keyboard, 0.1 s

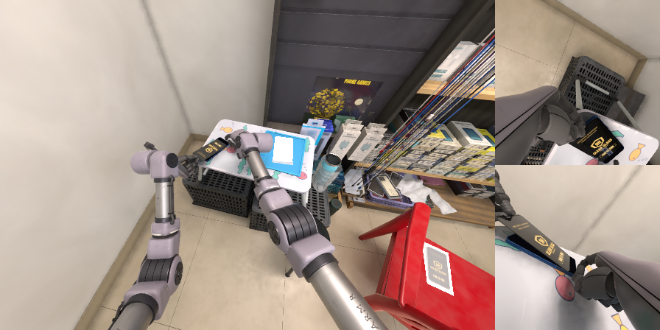R -59 590 547, -19 95 24, -57 -31 76, 0, tips 32 78 94, 26 110 121, 5 40 64, -11 38 59, -27 36 54. L -226 554 452, 60 27 75, 25 -96 14, 0, tips 15 -43 124, 21 -53 126, 5 -52 125, -12 -43 56, -28 -40 51. Base. Head -3 53. Camera 1149, 0 80 60, 100 0 0

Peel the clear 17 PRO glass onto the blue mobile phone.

R> d1 f2 L> d1 r1 k1 j1
